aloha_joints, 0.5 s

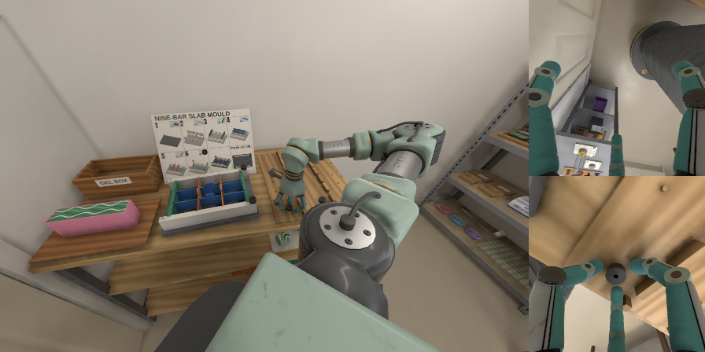R joints 84 109 -101 130 -126 91 -58, 212 -499 30, 0 0 -100, -60 -80 0, 40, tips 0 -28 146, 24 14 146, -24 14 146. L joints 129 65 -93 127 -105 133 -72, 314 301 300, 0 0 -100, 0 -100 0, 142, tips 0 82 147, 71 -41 147, -71 -41 147. Torso joints 360. Base. Head -59 40. Camera 67 -73 554, 39 -65 -65, -85 -52 0
[2.254, 1.129, -1.624, 2.217, -1.840, 2.319, -1.265, 1.00, 0.000, 0.082, 0.147, 0.071, -0.041, 0.147, -0.071, -0.041, 0.147, 1.468, 1.900, -1.757, 2.268, -2.199, 1.589, -1.012, 0.28, 0.000, -0.028, 0.146, 0.024, 0.014, 0.146, -0.024, 0.014, 0.146, 0.360, 0.000, 0.000, 0.000, -1.024, 0.705]

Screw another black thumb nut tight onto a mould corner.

[2.254, 1.129, -1.624, 2.217, -1.840, 2.319, -1.265, 1.00, 0.000, 0.082, 0.147, 0.071, -0.041, 0.147, -0.071, -0.041, 0.147, 1.466, 1.895, -1.768, 2.272, -2.204, 1.575, -0.995, 0.29, 0.000, -0.029, 0.146, 0.025, 0.015, 0.146, -0.025, 0.014, 0.146, 0.360, 0.000, 0.000, 0.000, -1.024, 0.705]
